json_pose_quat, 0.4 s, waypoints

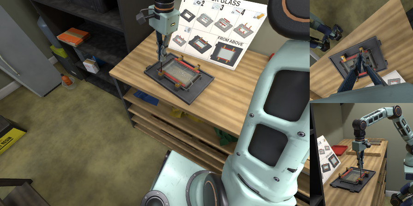R 400 382 1029, 0 0 -100, 38 93 0, 4. Base. Head 30 58. Camera -21 170 1393, 46 27 -85, 51 -86 0
{"arm": {"position": [0.400, 0.382, 1.029], "rotation": [0.001, 0.192, 0.981, -0.002], "gripper": 0.004}, "base": [0.000, 0.000, 0.000], "head": [0.530, 1.014]}

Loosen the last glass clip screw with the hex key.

{"arm": {"position": [0.402, 0.382, 1.029], "rotation": [0.002, 0.594, 0.805, -0.005], "gripper": 0.000}}
